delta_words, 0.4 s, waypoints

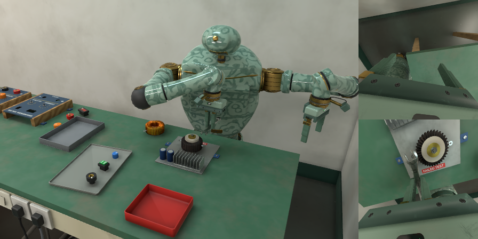R 130 586 1104, 0 100 -1, -87 0 50, 13. L 502 560 988, -1 100 0, -72 -1 -69, 110. Base. Camera 694, 0 45 89, 100 0 0

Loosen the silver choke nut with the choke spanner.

R left 5 down 1 away 8 cw 10 close 13 L right 0 B500500500
